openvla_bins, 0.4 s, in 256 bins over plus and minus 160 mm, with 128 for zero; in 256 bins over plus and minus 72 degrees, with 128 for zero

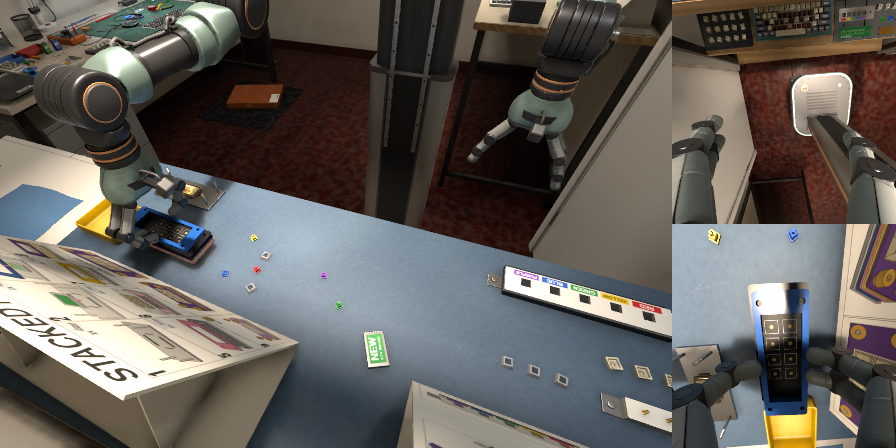R -298 6 578, 3 67 74, -41 68 -61, 43, tips 0 -31 130, 12 29 131, -12 29 131. L 335 -107 630, 3 66 75, -87 -35 34, 126, tips 0 75 145, 12 -74 147, -12 -74 147. Base. Camera 471, -3 -67 -75

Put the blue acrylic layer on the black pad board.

128 131 131 128 128 128 93 128 122 129 128 133 129 128 133 129 128 128 128 128 128 128 255 128 128 128 128 128 128 128 128 128 128 128 128
